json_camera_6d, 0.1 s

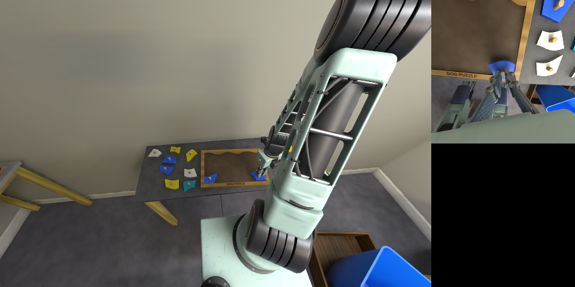R 228 148 739, 0 63 78, 91 -31 25, 11. Base. Camera 741, 0 -62 -78
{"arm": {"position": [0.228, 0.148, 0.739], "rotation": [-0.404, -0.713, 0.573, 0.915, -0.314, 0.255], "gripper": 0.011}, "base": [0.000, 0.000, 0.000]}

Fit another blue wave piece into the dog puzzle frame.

{"arm": {"position": [0.229, 0.148, 0.740], "rotation": [-0.403, -0.714, 0.573, 0.915, -0.313, 0.254], "gripper": 0.006}, "base": [0.000, 0.000, 0.000]}
